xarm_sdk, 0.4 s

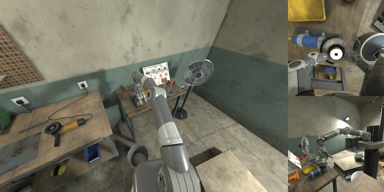R 814 96 133, 0 0 -100, -90 -44 0, 47, tips 0 -37 158, 30 125 157, 0 34 160, -30 125 157. Base. Head -8 43. Camera 22 144 876, 73 -11 -68, -15 -99 0
arm.set_servo_cartesian([814.2, 95.6, 132.6, 180.0, 0.1, -63.6])
arm.set_gripper_position(265)
arm.move_thumb(0.0, -36.6, 158.1)
arm.move_index(30.3, 124.8, 156.7)
arm.move_middle(0.0, 34.2, 159.9)
arm.move_ring(-30.3, 124.9, 156.7)
base.move(0.0, 0.0, 0.0)
head.move(-8.5, 42.5)

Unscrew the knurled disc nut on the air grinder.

arm.set_servo_cartesian([814.2, 95.0, 123.5, 180.0, 0.1, -63.8])
arm.set_gripper_position(269)
arm.move_thumb(0.0, -37.0, 158.4)
arm.move_index(30.3, 124.7, 156.0)
arm.move_middle(0.0, 35.1, 160.2)
arm.move_ring(-30.3, 124.7, 156.0)
head.move(-8.4, 42.5)
